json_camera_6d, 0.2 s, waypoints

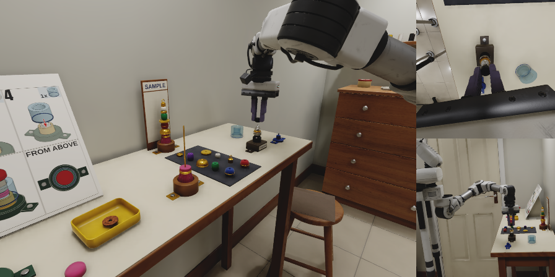R 168 -70 765, 0 94 33, -86 -17 49, 17. Camera 291, 0 -95 -32
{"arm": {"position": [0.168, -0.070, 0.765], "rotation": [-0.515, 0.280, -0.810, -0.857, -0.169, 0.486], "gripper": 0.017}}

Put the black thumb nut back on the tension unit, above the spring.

{"arm": {"position": [0.169, -0.066, 0.766], "rotation": [-0.516, 0.280, -0.809, -0.856, -0.169, 0.488], "gripper": 0.011}}
